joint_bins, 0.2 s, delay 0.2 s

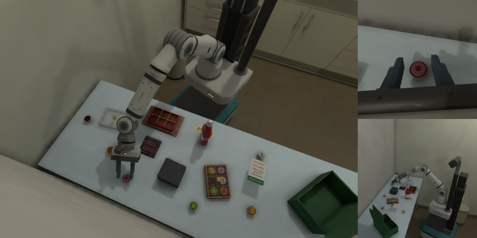R joints -2 45 81 -103 -26 -98, 835 118 753, 65 45 -61, 58 -82 1, 44. Torso joints 256. Base. Camera 841 390 1618, -37 -28 -88, -65 76 3

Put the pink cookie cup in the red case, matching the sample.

128 130 128 130 128 126 89 128 128 128 128
